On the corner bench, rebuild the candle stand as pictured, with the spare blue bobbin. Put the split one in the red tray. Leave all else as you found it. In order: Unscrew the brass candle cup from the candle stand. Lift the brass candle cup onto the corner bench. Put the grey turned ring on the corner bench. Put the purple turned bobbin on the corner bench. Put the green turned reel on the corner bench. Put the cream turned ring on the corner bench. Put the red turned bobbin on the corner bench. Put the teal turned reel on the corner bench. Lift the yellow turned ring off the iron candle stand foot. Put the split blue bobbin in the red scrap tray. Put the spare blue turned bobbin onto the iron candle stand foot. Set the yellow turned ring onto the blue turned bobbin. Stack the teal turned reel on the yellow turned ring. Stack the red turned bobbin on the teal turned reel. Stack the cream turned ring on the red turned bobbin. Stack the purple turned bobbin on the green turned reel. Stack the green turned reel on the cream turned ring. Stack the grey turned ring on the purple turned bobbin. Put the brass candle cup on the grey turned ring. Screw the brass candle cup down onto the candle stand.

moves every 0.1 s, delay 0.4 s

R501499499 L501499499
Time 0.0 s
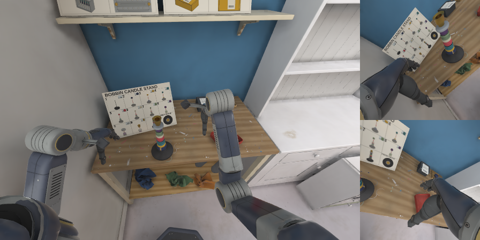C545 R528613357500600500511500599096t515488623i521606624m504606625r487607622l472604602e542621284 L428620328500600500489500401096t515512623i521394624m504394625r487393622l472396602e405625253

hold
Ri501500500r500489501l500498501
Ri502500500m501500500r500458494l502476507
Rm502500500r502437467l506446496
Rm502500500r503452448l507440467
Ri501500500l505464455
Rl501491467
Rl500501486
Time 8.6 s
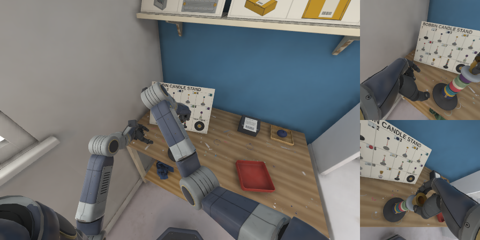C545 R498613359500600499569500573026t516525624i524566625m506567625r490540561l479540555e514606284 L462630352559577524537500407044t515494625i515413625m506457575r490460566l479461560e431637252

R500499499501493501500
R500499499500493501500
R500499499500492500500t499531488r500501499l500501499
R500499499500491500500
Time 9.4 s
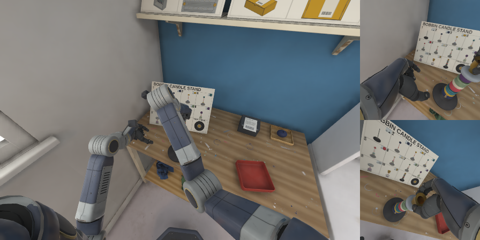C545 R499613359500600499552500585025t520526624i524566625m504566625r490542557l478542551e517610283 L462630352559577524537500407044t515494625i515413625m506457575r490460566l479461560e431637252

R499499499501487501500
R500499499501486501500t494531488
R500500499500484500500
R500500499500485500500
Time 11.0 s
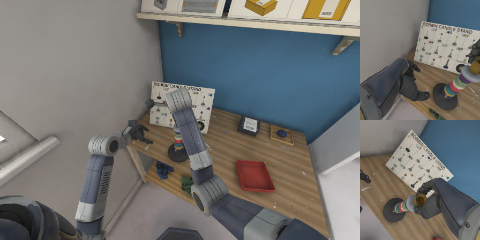C545 R498613359500600500501500600027t513524624i524565625m506568626r490543556l478542551e524615282 L462630352559577524537500407044t515494625i515413625m506457575r490460566l479461560e431637252

R501500499500447501500t501515497i499493498
R501500499500447501500i499494498m500493498
R501500499500447501500t500514497e508471526
R501500499500448501500
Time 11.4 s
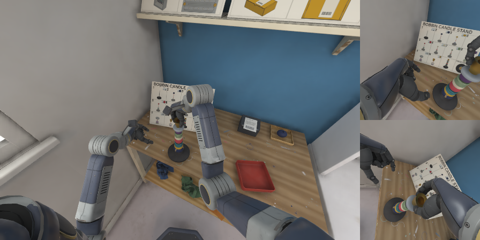C545 R498613359501600499434501575027t514524624i523565625m506567625r490543556l478542551e531614287 L462630352559577524537500407044t515494625i515413625m506457575r490460566l479461560e431637252

R501500499500451501500
R501499500500454501500t499514497m500494498
R501499499500468501500
R500499499500486501500
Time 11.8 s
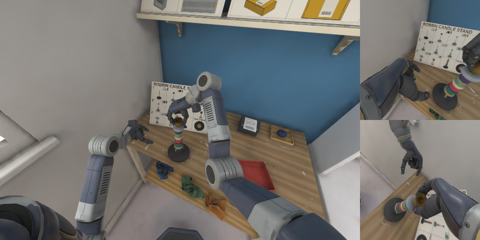C545 R498613359501600500400501505028t515524624i524566625m506567625r490543556l478542551e534602298 L462630352559577524537500407044t515494625i515413625m506457575r490460566l479461560e431637252

hold
hold
R500500499500501500500t498512497i499494499
Rt499506499i499497499m500497499
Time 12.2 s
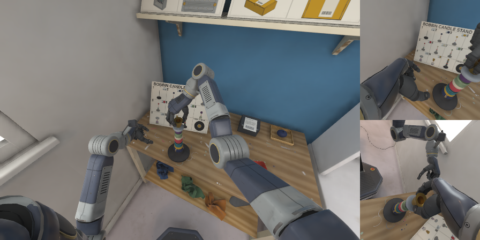C545 R498613358500600500408500460028t516524624i524566625m506567625r490543556l478542551e536589304 L462630352559577524537500407044t515494625i515413625m506457575r490460566l479461560e431637252

R500500499500503500500t500499500i500501500m500501500
R500500499500508500500t500498500i500502500m500502500
R500500500500523500500t500497500i500503500m500503500
R500500499500539499500t500497500i500504500m500504500
R500500498500548499500t500497500
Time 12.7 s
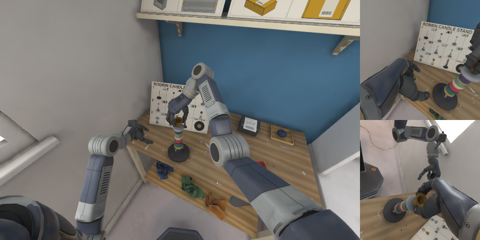C545 R498613358500600500408500461029t516523624i524567625m506568626r490543556l478542551e536589304 L462629352559577524537500407044t515494625i515413625m506457575r490460566l479461560e431637252

R501499498500550500500t500499500i500503500m500503500r500499502l500499501e491535474
R501499498500550500500r500499504l500499504
R501499499500550500500l500499503
R500499499500550500500r500499506l501499505
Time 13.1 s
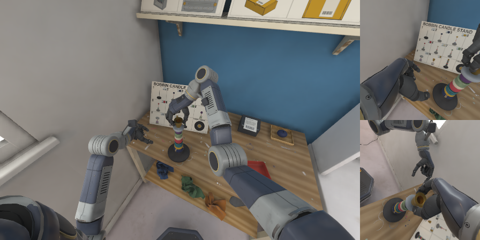C545 R498613358501600500400501503036t516520624i524571625m506572626r490543556l478542551e535603296 L462630352559577524537500407044t515494625i515413625m506457575r490460566l479461560e431637252

R500499499500550499500t499501500l500500503
R500499499500550499500r500499505l500500503
R500499499501550499500r500500502
R500500499500550499500r500500502
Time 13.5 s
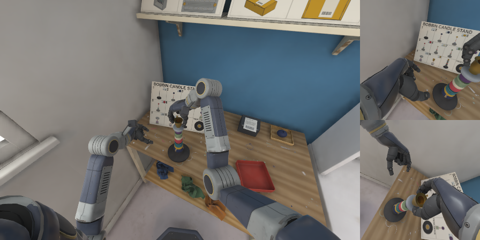C545 R499613359500600499430500571039t516519624i524573625m506574626r490541560l478540554e530614286 L462630352559577524537500407044t515494625i515413625m506457575r490460566l479461560e431637252

R500499499500550499500m500499500l501499502
R501499499500550499500t500505499i499498500m500497499r499500500l501499501
R501499499500548499500t500502500i500498500m500497500r499500500l501499501
R501499499500532499500t500504500i500495500m500495500r500499500
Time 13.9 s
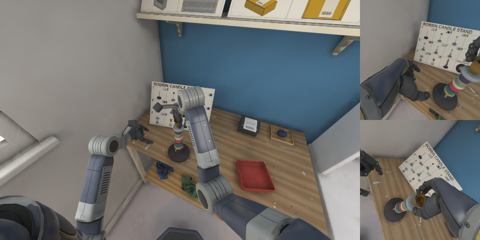C545 R498613359499600500499500600038t515520624i524573625m506574626r490540565l478540558e523615282 L462630352559577524537500407044t515494625i515413625m506457575r490460566l479461560e431637252

R501499499500514499500t500503500r501500500
R501500498499504500500t500501500i499500500m500499500
R501500498499499500500t501506499i499499500m500498499r500501499l500500499
R501500499500481500500t502511498i499496499m500496498r500500497l500500497
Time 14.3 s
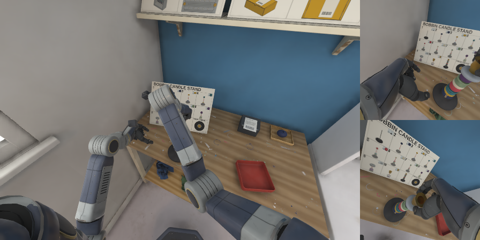C545 R499613359500600500565500576034t515522624i524571625m506571625r490540566l479539559e515607284 L462630352559577524537500407044t515494625i515413625m506457575r490460566l479461560e431637252

R501500499500460500500t501513497i500493498m500494497l501500497
R501499499500450500500m500495498r500500497
R501499499500448501500t500513497i500493498m500493498r500500497l501501497
R501499499500448501500
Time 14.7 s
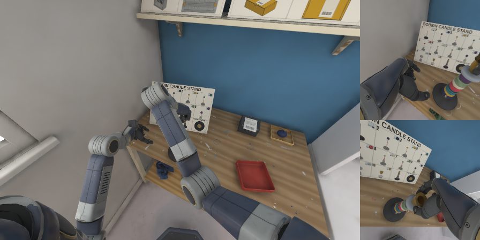C545 R499613359500600499566500575030t515524624i523570626m506569625r490540565l479539559e516608284 L462630352559577524537500407044t515494625i515413625m506457575r490460566l479461560e431637252

R500499499500448501500r500500497l500500498
R500499499500448501500i499494499r500500497l500500498
R500499499500448501500e512490515
R500499499500448501500r499501498l500501498
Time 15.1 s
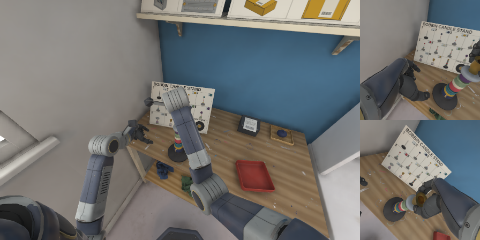C545 R498613359500600499498501600028t515525624i524568625m506568625r491540561l479539555e525615283 L462630352559577524537500407044t515494625i515413625m506457575r490460566l479461560e431637252

R500499499500448501500
R500499499501448501500
R500499499501448501500m500495499r500501499l500501499
R500499499500451501500
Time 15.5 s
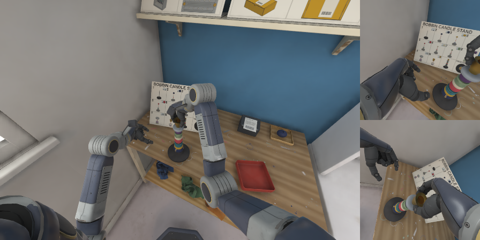C545 R498613359500600499428501569028t515525624i524568625m506568625r491540558l479540553e531612289 L462630352559577524537500407044t515494625i515413625m506457575r490460566l479461560e431637252

R500499498500454501500t499513497
R500499498500467501500t499506499i499497500m500498499
R500499498500486500500t500499500i500501500m500500499l500499500
R500499498500499500500t500498500i500502500m500502500
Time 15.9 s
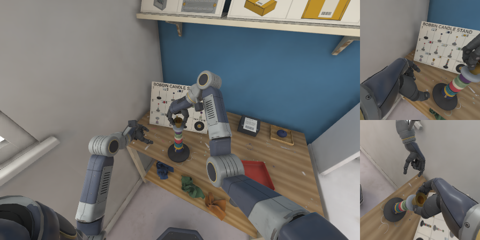C545 R498613359500600500400500497028t516525624i524568625m506568625r490541557l479541551e536598300 L462630352559577524537500407044t515494625i515413625m506457575r490460566l479461560e431637252

R500499498500504500500t500498500i500503500m500503500
R500500499501517500500t500498500i500504500m500504500r500499500
R500500499501535500500t500498500
R501500499500545500500i500501500e494540478
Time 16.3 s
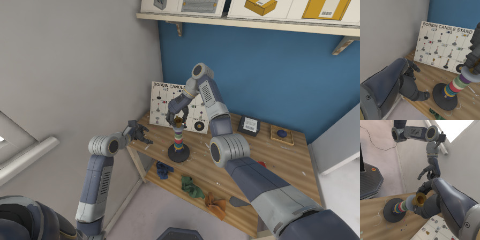C545 R498613358500600499408500460031t516523624i524569625m506568625r490541557l478541551e536589304 L462630352559577524537500407044t515494625i515413625m506457575r490460566l479461560e431637252

R501499498500549500500
R501500499500550500500m500501500r500500502l501500502
R501500499500550500500i500501500r500501505l501499505
R501499499499550499500r500500505
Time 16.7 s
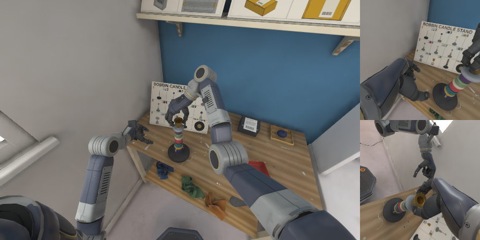C545 R498613358500600500400500496037t516520624i524573625m506572625r490541557l478540551e535602297 L462630352559577524537500407044t515494625i515413625m506457575r490460566l479461560e431637252

R500499499500550499500t499500500m501501500
R500499499500550499500r500500502l500500503
R500499499500550500500r500500502e481502488
R500499499500550499500r500500502l500500503
